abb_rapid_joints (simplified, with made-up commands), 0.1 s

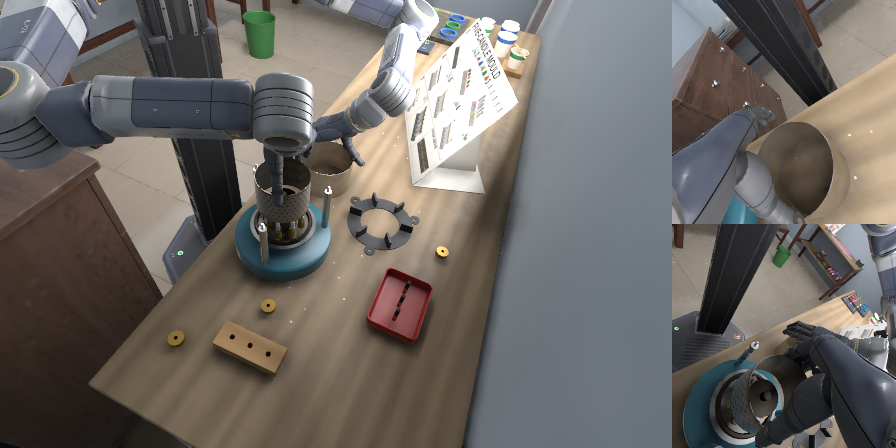R joints 15 84 -81 69 118 -97 -89, 424 -4 199, 0 0 -100, -84 54 0, 94, tips 16 -11 123, 21 98 126, 3 98 126, -12 94 122, -27 93 108. L joints 60 68 -99 102 103 -92 -98, 308 180 81, 0 0 -100, 80 61 0, 96, tips 15 33 110, 21 -126 111, 4 -126 112, -13 -127 108, -30 -122 87. Torso joints 588. Base. Camera 847 -221 649, -48 41 -77, 55 83 10
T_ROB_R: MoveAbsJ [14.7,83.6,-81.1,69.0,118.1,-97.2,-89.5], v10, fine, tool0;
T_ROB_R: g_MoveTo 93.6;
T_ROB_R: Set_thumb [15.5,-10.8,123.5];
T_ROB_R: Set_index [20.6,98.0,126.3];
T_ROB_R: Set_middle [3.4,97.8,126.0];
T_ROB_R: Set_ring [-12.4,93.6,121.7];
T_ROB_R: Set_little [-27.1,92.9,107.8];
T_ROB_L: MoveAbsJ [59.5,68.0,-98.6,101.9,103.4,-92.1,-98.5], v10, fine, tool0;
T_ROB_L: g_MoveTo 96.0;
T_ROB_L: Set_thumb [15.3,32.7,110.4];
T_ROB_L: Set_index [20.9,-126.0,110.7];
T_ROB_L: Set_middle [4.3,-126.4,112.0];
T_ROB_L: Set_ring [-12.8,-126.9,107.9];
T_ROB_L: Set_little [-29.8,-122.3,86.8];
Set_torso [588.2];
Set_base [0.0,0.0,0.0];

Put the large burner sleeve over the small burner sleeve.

T_ROB_R: MoveAbsJ [15.0,81.9,-83.3,69.2,117.1,-95.0,-91.1], v150, fine, tool0;
T_ROB_R: g_MoveTo 78.7;
T_ROB_R: Set_thumb [15.7,20.3,127.4];
T_ROB_R: Set_index [20.2,83.0,128.4];
T_ROB_R: Set_middle [3.8,84.8,126.0];
T_ROB_R: Set_ring [-12.2,90.9,122.4];
T_ROB_R: Set_little [-27.3,94.6,107.7];
T_ROB_L: MoveAbsJ [59.7,66.9,-100.0,101.1,101.9,-91.1,-99.5], v100, fine, tool0;
T_ROB_L: Set_thumb [15.2,32.9,110.8];
T_ROB_L: Set_index [20.9,-125.9,111.3];
T_ROB_L: Set_ring [-12.9,-127.0,107.8];
T_ROB_L: Set_little [-29.7,-122.4,86.9];
Set_base [-0.2,0.0,0.0];
